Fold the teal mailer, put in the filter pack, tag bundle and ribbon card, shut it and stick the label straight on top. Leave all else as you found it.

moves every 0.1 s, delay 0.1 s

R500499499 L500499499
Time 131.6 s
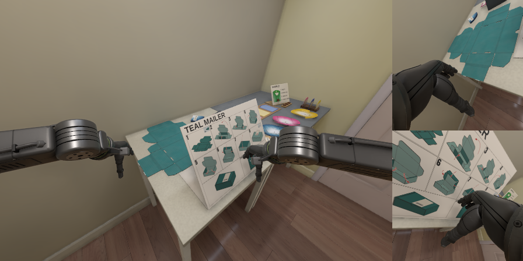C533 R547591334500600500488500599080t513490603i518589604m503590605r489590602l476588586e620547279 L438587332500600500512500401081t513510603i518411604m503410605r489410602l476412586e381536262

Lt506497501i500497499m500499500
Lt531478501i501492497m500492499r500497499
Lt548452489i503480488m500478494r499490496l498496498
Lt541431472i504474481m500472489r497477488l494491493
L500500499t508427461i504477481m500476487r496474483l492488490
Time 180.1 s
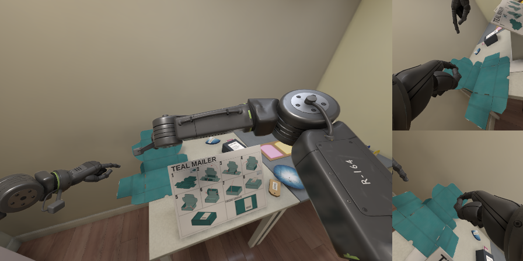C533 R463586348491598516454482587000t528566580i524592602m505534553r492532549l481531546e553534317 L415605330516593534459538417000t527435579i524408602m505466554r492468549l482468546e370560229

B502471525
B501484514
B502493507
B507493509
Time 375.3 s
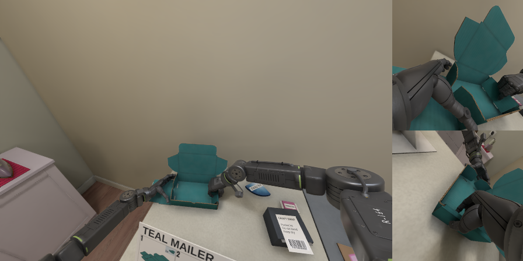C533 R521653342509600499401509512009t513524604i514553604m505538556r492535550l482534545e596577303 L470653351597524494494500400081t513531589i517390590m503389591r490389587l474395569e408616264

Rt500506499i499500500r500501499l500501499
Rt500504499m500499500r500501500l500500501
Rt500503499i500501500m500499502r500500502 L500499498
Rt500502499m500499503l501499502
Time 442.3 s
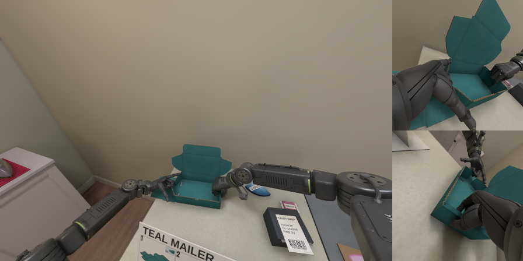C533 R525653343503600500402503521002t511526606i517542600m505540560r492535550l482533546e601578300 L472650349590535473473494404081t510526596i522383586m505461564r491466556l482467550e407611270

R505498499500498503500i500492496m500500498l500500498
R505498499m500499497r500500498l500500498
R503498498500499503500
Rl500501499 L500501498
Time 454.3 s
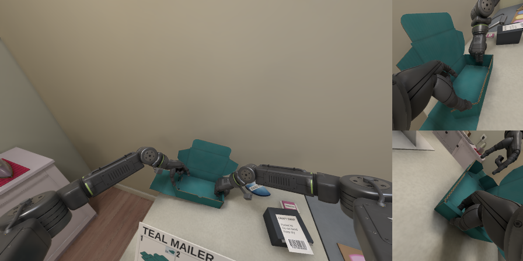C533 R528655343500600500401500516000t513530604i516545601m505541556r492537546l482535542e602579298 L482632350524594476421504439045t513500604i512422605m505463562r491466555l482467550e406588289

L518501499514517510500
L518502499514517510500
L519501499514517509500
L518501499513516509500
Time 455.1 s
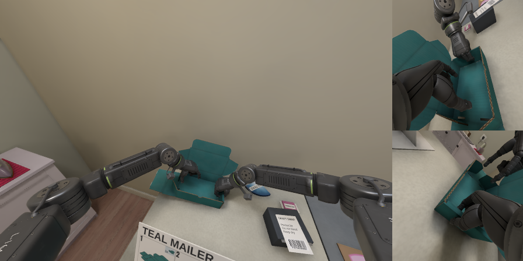C533 R528655343500600500401500516000t513530604i516545601m505541556r492537546l482535542e602579298 L492633351499600499404498471045t513500604i512422605m505463562r491466555l482467550e415585296

L500499499500500500500
hold
L501508500500501500500
L501525502500502500500
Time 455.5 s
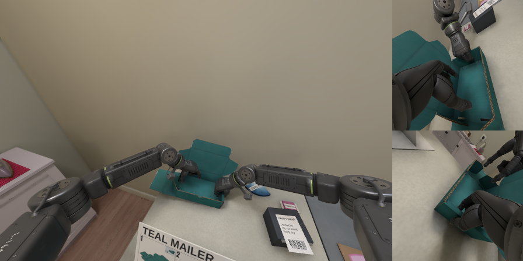C533 R528655343500600500401500516000t513530604i516545601m505541556r492537546l482535542e602579298 L492633351499600499404498471045t513500604i512422605m505463562r491466555l482467550e416585296

L502540504500504500500
L502548506501504500500
L502544505501504500500
R499500499500501500500 L501535502
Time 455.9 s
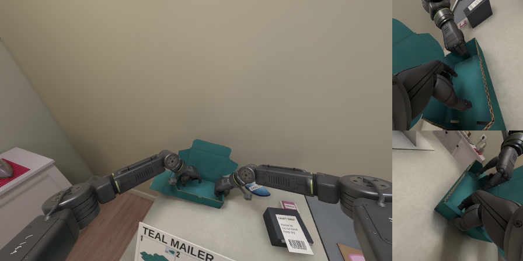C533 R528655343500600500401500516000t513530604i516545601m505541556r492537546l482535542e602579298 L493646353499600499403498475045t513500604i512422605m505463562r491466555l482467550e420590296

R498500499 L500525500
R497500499499502500500 L500520499e508506500
R497499500t508535480 L499519499
R497500500499502501500 L500519499
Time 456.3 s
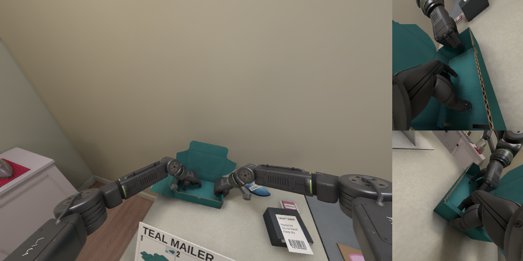C533 R527655343501600500401501517001t513528605i516544600m505541557r492537546l482535542e602579299 L494655353498600499403498477046t512501604i512422605m505463562r491466555l482467550e424595295

Rt509537479i501489495 L500518499
R500500499500502502500i501490495 L501515499t500499501
Ri501491495 L500511499
R501500499499502503500t508539478m500499499
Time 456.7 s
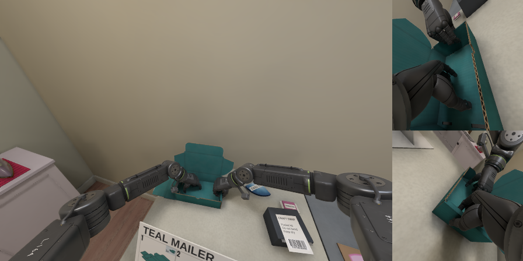C533 R527655344503600501401502517003t514527605i516543601m505542558r492537547l482535542e601579300 L494660354499600500403499476046t512500605i512420605m505463562r491466555l482467550e427596295

L499507498
Li501503501
Lt501493500i502509501m500500499r500500499
Lt501485501i502516501m500500497r500500497l501500498
R502500499499502506500 Lt501477500i502524500
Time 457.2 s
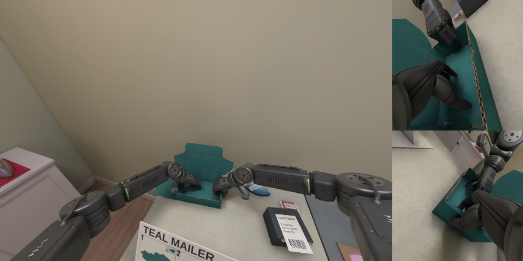C533 R527655344502600501401502517003t513527605i516543601m505542558r492537547l482535542e601579300 L494660354500600500403500476046t512500605i511421605m505463561r491466555l482467549e427597295

R503499499500503510500 Lt501480500i502522500m500500497
R504498498501504514500 Lt501485500i502517500m500500497r500500498l501500498
R504498498502504517500 Lt501493499i502509500r500500498
R504498498502504515500 Lt500499500i501503500m500500497r500500498l500500498
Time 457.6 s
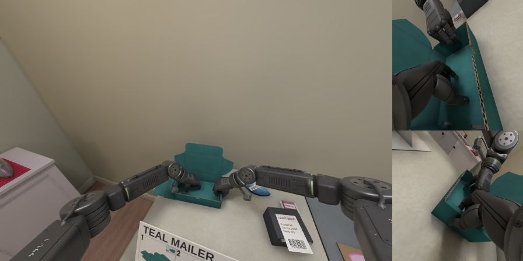C533 R527654344494600502402494518004t514526605i516543601m505543559r491537548l482535542e603580298 L494660354500600500403500476030t512489605i512430606m505463557r492466552l483467547e427597295

R504499499501503511500 Lt501503500i501500500r500500498l500500498
R503499499 Lt500505500i500498500m500500498r500499498
Lt500507500i500497500m501500500l500499500
Lt500508500i500496500m500500502r500499500
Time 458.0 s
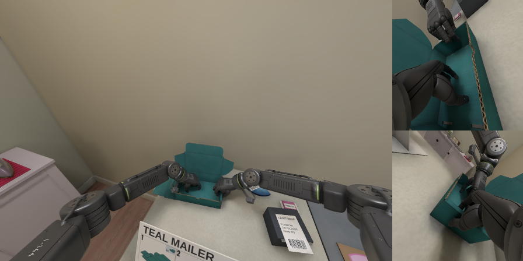C533 R527654344486599505403485519005t514525605i516543600m505545560r491538548l482535543e605583295 L494660354500600500403500476030t513488605i512429606m505463555r492466550l482467545e427597295

Lt500509500i500495500m500500503r500500502l500500502
Lm500500503
Lt500508500r500500502l500500502
R502501499498502501500t508537481i500495497 Lt500507500i500494500m500500502r500500502
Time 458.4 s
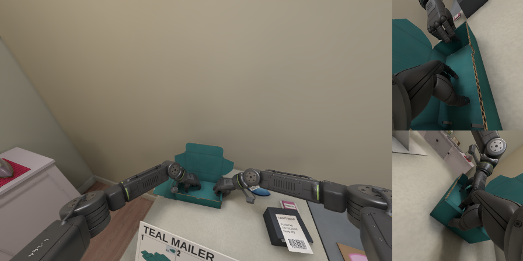C533 R527654344486599505403485519005t514525605i516543600m505545560r491538548l482535543e605583295 L494660354500600500403500476034t512492605i512428606m506463558r492466551l482467546e427597295

R501504499497502498500t508535483i499497499 Lm500500502l500500502
R501506499496502494500t508533484i499499499 Lt500505499r500500502
R500509499496501492500t507532486i499500500e491493512 L500508499i501495500m500500501
R500510499497501493500t507531486i500501500 Lm500500501
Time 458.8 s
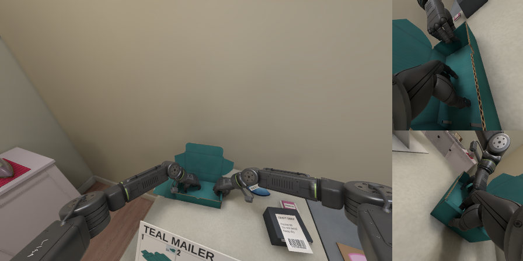C533 R527654345492600503402492520005t514526605i515544601m505544559r491537547l482535542e604582297 L494660354500600500403500476039t512497605i512427606m506463560r492466554l482467548e427597296

R501509499497501497500t507530487i500502501 Lt500503500i501494500m500500502r500500501l500500501
Rt507529487 Li501493499
Rt501528488i500499499 Li501491499
Rt501527489 Li501490499l501500501
Li502490499
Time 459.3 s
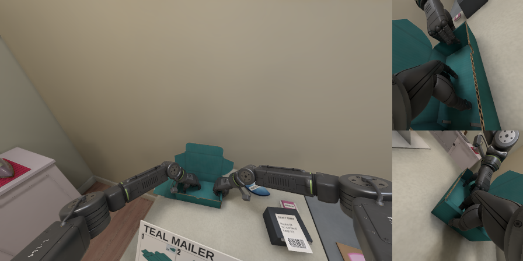C533 R527655345498600502402498520005t513526605i515545601m505543558r492537546l482535542e602579300 L494660355501600501403501476043t512500605i512427605m506463562r492466555l482467549e427597296

Li502489499
Li502488499
R502507498498501504500t504536482i502492496m500498499 Li502487499
R502505498499501506500t505539479i502489494 Li502487498
R502502498500501509500i502489495 Lt501499500i501497499
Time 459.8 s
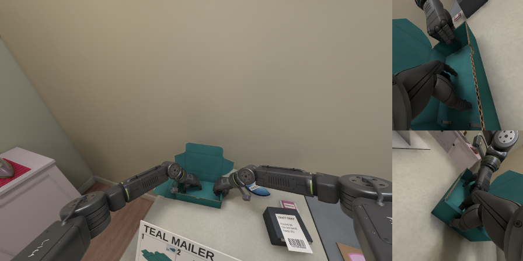C533 R527655345497600502402497520004t513526605i516543600m505543558r492537546l482535542e602579300 L494661354499600500403499476050t512502604i514416605m506463562r492466555l482467550e427597296

R503500498500501510500 Li500501500
R503500499500501510500 Lt501498500i499503501
R503500499i502490494 Li499504501
Rt505540478 Lt501497500i499506501
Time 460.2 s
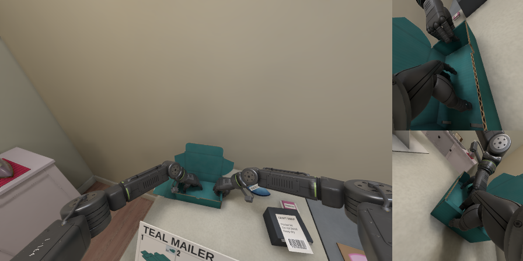C533 R527654344490599503402489519005t513526605i515542600m505544560r491537547l482535542e604581297 L494661354499600500403499477050t513501604i514414604m506463562r492466555l482467550e427597295

Li498507501
Li498508501r500501501
Li498510501
Lt501496501i498511502
Li499512502
Lt501495501i499512502
Li500512501
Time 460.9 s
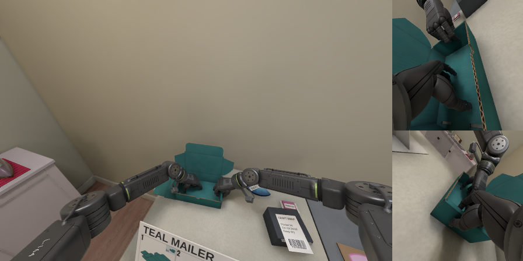C533 R527654344489599503403488519005t513526605i517543600m505544560r491537547l482535542e605581296 L494661354499600500403499477049t512502604i512417605m506463562r492467556l482467550e427597295

R502500498500501507500 Li500512501
R503499498502501514500 Lt502494501
R504499498502502517500 Li501511501
R504499498502502514500t506540478
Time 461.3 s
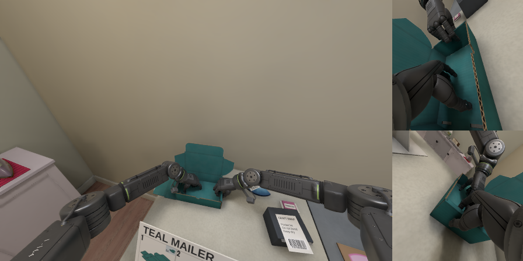C533 R527654344482598505404482519006t513525606i517542600m504545561r491537547l482535542e605583294 L494660354500600500403500477047t513501604i512422605m506463562r492467556l482467550e427597295

Lt501494500
Lt501494500
R502500499
Li501507501
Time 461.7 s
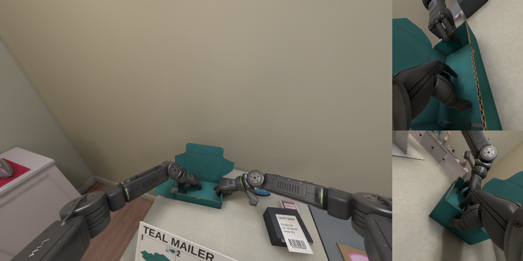C533 R527654344475597506405475519007t513525606i517543600m504547562r491537548l482535542e607586291 L494660354500600500403500476043t513499604i512423605m506463562r492467556l482467550e427597295

hold
R500500500500500500500 L501500500500500500500t500496501i502506502
hold
Rt507541478
Ri500489494 Lt499498500i501503500
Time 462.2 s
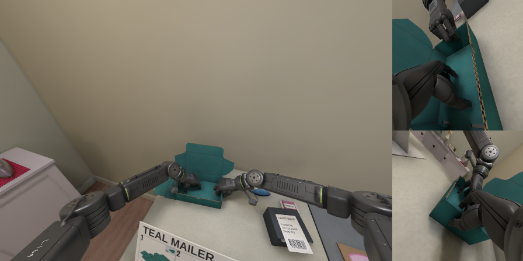C533 R527654344478597506404477519007t513525606i517543600m504546562r491537547l482535542e607585291 L494660354501600500403501476041t513498605i513425607m506463562r492467556l482467550e427597295

L499501498
Lt499500500i501500500
Ri502490494 L499504498
R501500499500501503500 L499507499t500501500i501499500
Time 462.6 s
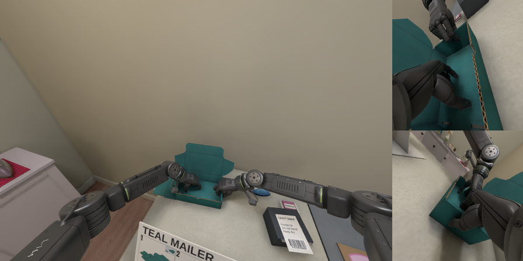C533 R527654344478597506405477519007t513525606i515543600m504546562r491537547l482535542e606585291 L494660354500600500403501476040t513497605i513426606m506463562r492467556l482467550e426597295

R501499499500502507500 L499508499t500502499i501498499
R502498499500503511500 Lt500502499
R502498499499503511500 Lt499503499i500497499
R502498499500502508500 Lt499503500i499496500
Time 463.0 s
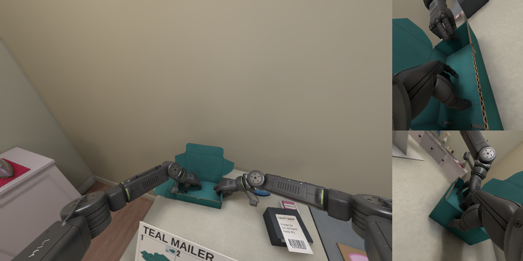C533 R527654344473596506406472520007t513524606i515543600m504547562r491537547l482535542e607587290 L494660354501600500403501476041t513497604i514425605m506463562r492467556l482467550e427597295

Rt507541478
Lt499504500i499495500
R501499500 Li499494499
hold
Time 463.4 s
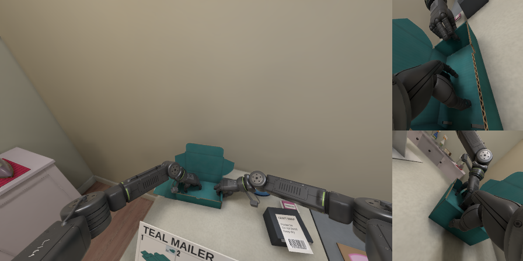C533 R527654344470595506407469520008t512524606i515543600m504547563r491537547l482535542e607588289 L494660354501600500403501477041t513497604i513425606m506463562r492467556l482467550e427597295

Li499494499
R501499500499501502500 Lt500504500i500499500
R501500500498501497500 Li500501500
R500501500497501491500 Lt501505500
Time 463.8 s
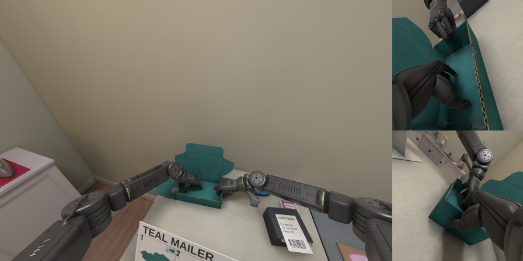C533 R527654344470595506407470520008t512524606i515543600m504547563r491537547l482535542e607588289 L494660354500600500403500476044t513498604i513420605m506463562r492467556l482467550e427597295

R499502500496501486500
R499503500495501484500i502489494 Li500501501
R499503500496501488500 Lt502505500
R500503500i502488493 Li500502501
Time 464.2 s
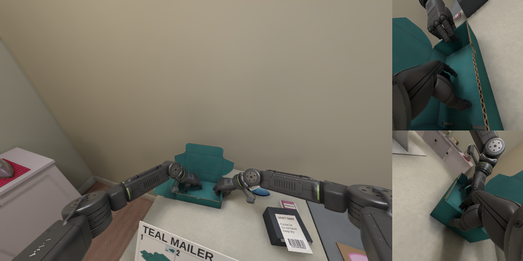C533 R527654344488599503403487521005t513527605i516543601m504545561r492536545l482535542e605583295 L494660355500600500403500476044t513498604i512420605m506463562r492467556l482467550e427597296

Rt506538479
hold
R501502499498500501500 Lt502505499
hold
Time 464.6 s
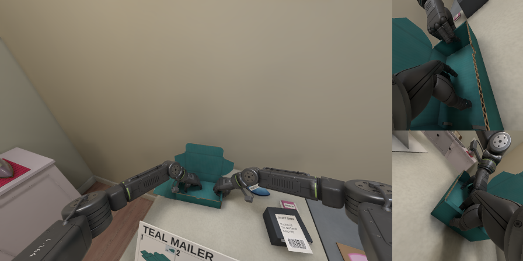C533 R527654344492600502403491521004t513527605i515543600m505545560r492536545l482535542e604581297 L494660355500600500403500477044t513498605i512421606m506463562r492467556l482467550e427597296

Li501502500
L498506498
L498498498t502506499
L499489498499498499500i500503500
L503486499496493496500t501503500
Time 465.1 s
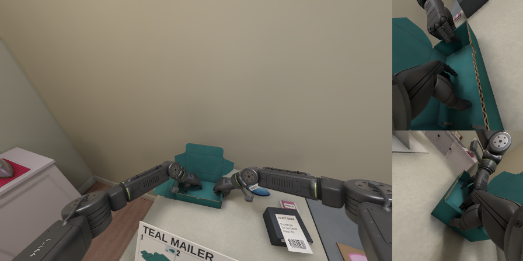C533 R528654344492600502403492521004t513527605i515543600m505544560r492536545l482535542e604580296 L494660354500600500403500476048t514502604i513420605m506463562r492467556l482467550e426597295

L506488500492488493500t500500501i500501500
Ri502489494 L509494499490484491500t500498501i500499500
L509497499489483491500t499497501
L509498499489482490500t499496500i500499500
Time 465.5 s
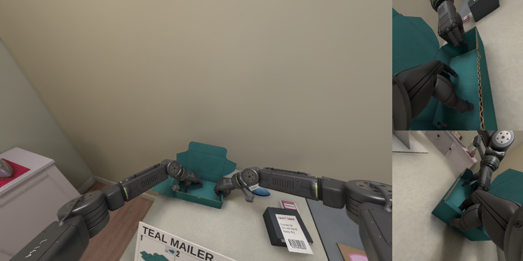C533 R528654344492600501403492521003t513527605i515543600m505543559r492536545l482535542e604580296 L496657354507600493406504466048t514504604i513423605m506463562r492467556l482467550e426597294

Ri500488494 L509498500489482490500
L509498500489482490500t499497500
L508498499489483491500
L506499499492488493500t500498500
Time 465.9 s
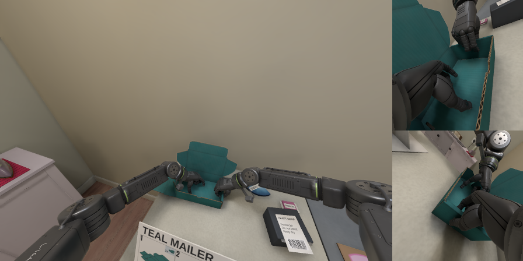C533 R528654344492600501403492521003t513527605i517543600m505543559r492537546l482535542e604580296 L500656354520597483416508446045t513500604i513422605m506463562r492467556l482467550e426599293

hold
Lt501499500
hold
Lt502500500
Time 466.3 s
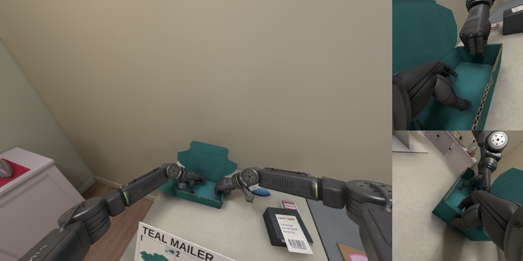C533 R528655343492600501403491521003t513527605i517543600m505543558r492537546l482535542e604581296 L502656353528594479423509437044t514498604i513422605m506463562r492467556l482467550e426601292

hold
hold
L498500499t501500500
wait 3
Lt498502500
Rt507537480 Lt509496501i501493499m499500504
Lt533475496i503482495m498494524r500500512l500501503
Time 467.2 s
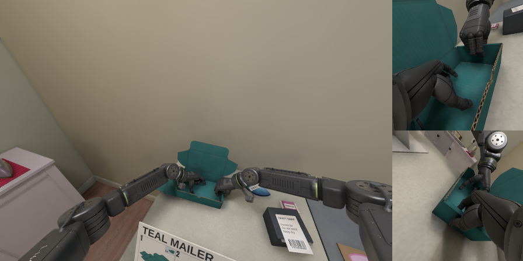C533 R528655343491600501403491521003t513527605i517543600m505543558r492537546l482535542e604581296 L501656353528594479423509437043t515498604i513422605m506463562r492467556l482467550e426601292

Lt546452483i507468484m498460542r497483537l498496521
Lt533437467i508468480m498422527r494442541l490470536
Ri501486493 Lt498436461m500421500r493416513l487438522
Lt485458473m500451484r496435492l487439502
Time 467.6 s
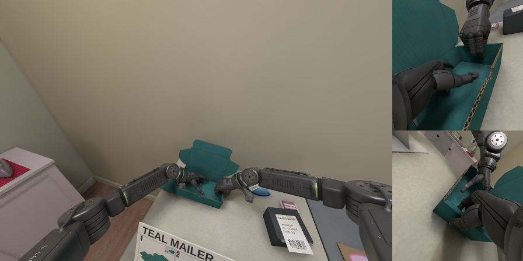C533 R528655343491600501403491522002t514528605i517544600m505542558r492537546l482535542e604581295 L501656353528594479423509437035t563455589i519390592m502424606r489448595l481461574e426601292

R499501499 Lt486481488i501497496m501486492r498470485l491464488
Lt493496499i501501501m501502501r499494495l498492495
Rt505535481i502486493m500499499 Lt496505508i502510509m501539515r500517509l499503502
Lt492512513i502516513m501578497r504561507l504533511
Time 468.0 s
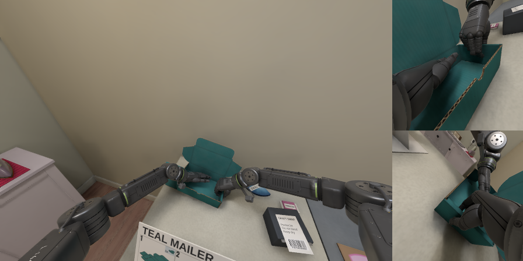C533 R528655343491600501403491522001t514529605i515544600m505542558r492537547l482535543e604581295 L501656353528594479423509437021t550414562i522382584m503379593r485386589l468402577e426601292

L499499499t485516514i502518513m501578464r507580476l511561493
Lt482513509i501513508m500545452r506559454l513557467
Ri500485492 Lm500512468r502522455l514528459
Lt494503500i500507503m500501489l505505477
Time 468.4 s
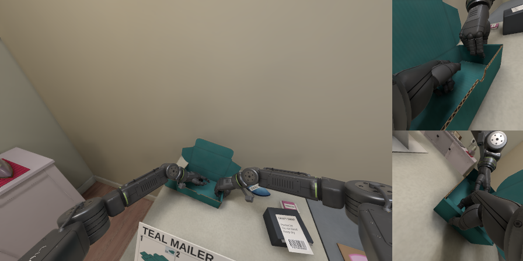C533 R528655343491600501403491522001t515529605i518544600m505542557r492537547l482535542e604581295 L501656353528594479423509437000t534429578i524401599m504466569r491467572l477464571e426601292

Lt499503500m500500494
L501500499t500502499m500499495r500500498l500500498
Ri502486493 L511505500t500503501r500499499e512500504
Re498498502 L523512500t500502501e524502505
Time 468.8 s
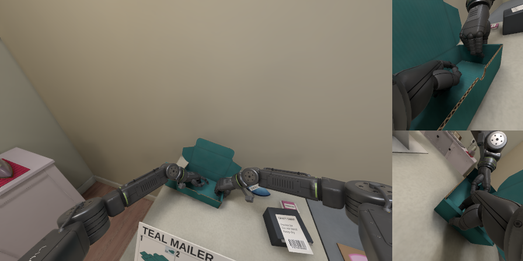C533 R528655343491600500403491522001t515529605i515544600m505542557r492537547l482535542e604581296 L501656353528594479423509437000t528433578i524408602m504466555r491469550l482469548e426601292

L531515500t499501501l500500499
L532514500l500499499
L526509498
L519505497
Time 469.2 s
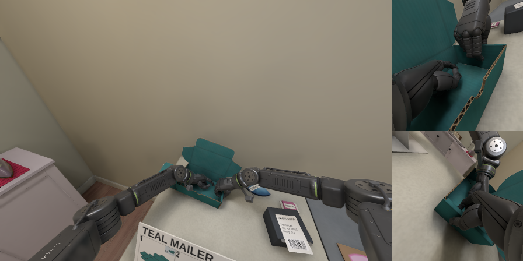C533 R528655343491600501403491522001t515529605i516544600m505542557r492537547l482535542e604580296 L510660354528594479423509437000t528435579i524408602m504466554r491468549l481469546e434602294

L510502497
Rt503534481
hold
hold
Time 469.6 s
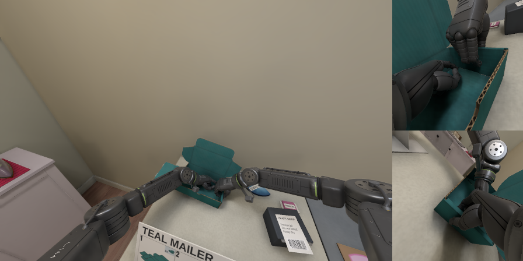C533 R528655343491600501403491522001t515529605i516544600m505542557r492537547l482535542e604580296 L515662353528594479423509437000t527435579i524408602m504466554r491468549l481468546e439602294

R497501500499500496500
R495502500497500491500
R493502501496500488500
R493503501495500487500 L499499499500499499500
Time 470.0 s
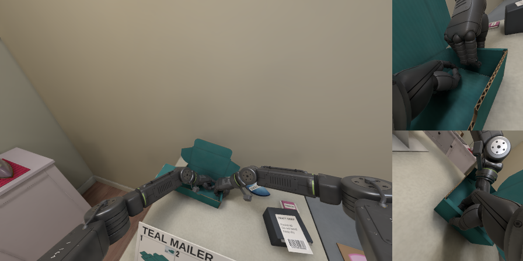C533 R527655344497600499402497522001t515529605i516544600m505542557r492537547l482535542e602579298 L515662354528594479423509437000t527435579i524408602m504466554r491468549l481468546e439603294

R495503501497500491500
R497503500498500495500
L500500499500500500500
hold
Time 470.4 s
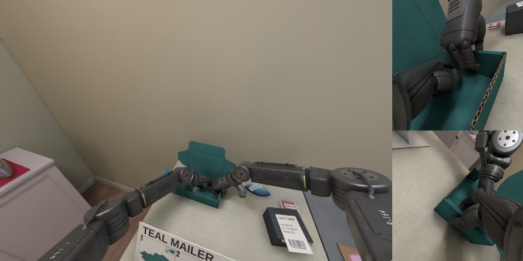C533 R526655344507600495403508522001t515529605i516544600m505542557r492537547l482535542e598577302 L515662354529594480424510436000t527435579i524408602m504466554r491468549l481468546e439603294

hold
hold
L501499499
L504499498
L506499497
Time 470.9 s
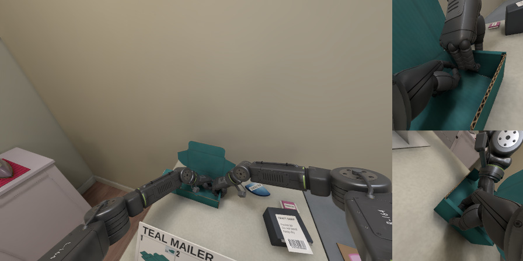C533 R526655344507600495403508522001t515529605i516544600m505542557r492537546l482535542e598577302 L516662354529594479423509436000t527435579i524408602m504466554r491468549l481468546e439603294

R499503499 L506499497
R499507499 L504499497
R499510499
R499511499
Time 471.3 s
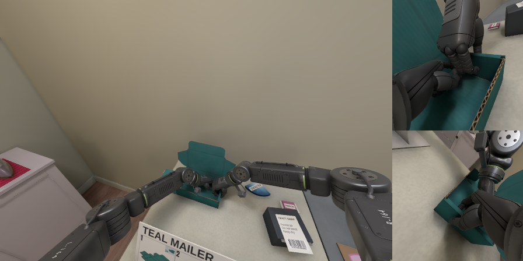C533 R526655344507600495403508522001t515528605i516544600m505542557r492537546l482535542e598577303 L517662353529594480424510436000t527435579i523409602m504466554r491468549l481468546e440603294

Rt503537479i500489495m501499499 Li503498500
hold
hold
Ri494491495m500498499 Li504499499
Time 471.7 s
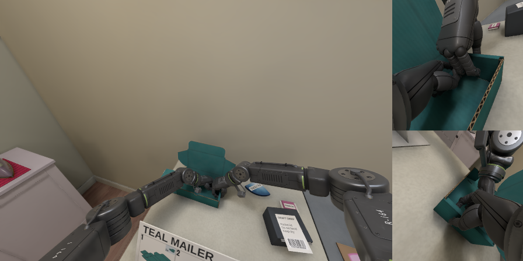C533 R526656345508600496403508522002t516528605i522544601m505541556r492537545l482535542e598577303 L518662353529594480424510436000t527435579i522409603m504466554r491468549l481468546e440603295

Li504498498
Ri496490495 Li504499499
R498509498t502534482i500491496l500501500 Li505497499
R498511498t501528487i500496499m500499499 Li505498499
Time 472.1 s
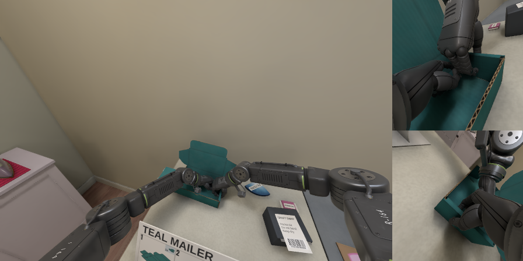C533 R526656345508600496403509522001t515529605i516544600m505540555r492536545l482535542e597577303 L517662354529594480424510436000t527435579i522409602m504466554r491468549l481468546e440603295

R498513498t500524490i498500500 Li506497499
R498513498t499521492i498503501
R498513498t499519493i498505502 Li506497498
Rt499518494i499505502m500498499
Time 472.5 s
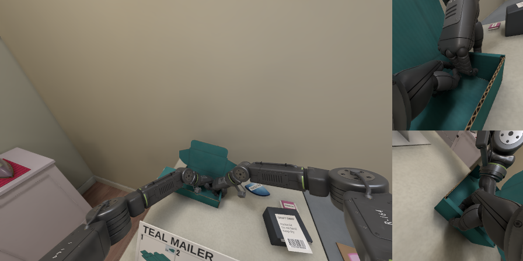C533 R526656345508600496403509522002t515528605i515546601m505540554r492536544l481536542e598577303 L517662354529594480424510436000t527435579i523408603m504466554r491468549l481468546e440603295

Rt499517495i499505502
Rt499517495m500499499
Rt499516496i500499500m500499499
R499502498500500501500 Li502499500
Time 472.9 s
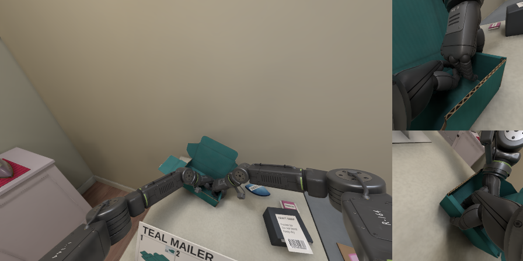C533 R526658344508600495403509522001t515531604i514552604m505539552r492536546l481536542e597578303 L518662353529593479424509436000t527435579i526408601m504466554r491468549l481468546e440603294

hold
Ri500499500 Li502499500
R499502499t499514495 L500500499i501499499
R499498499i500501500 L500502499
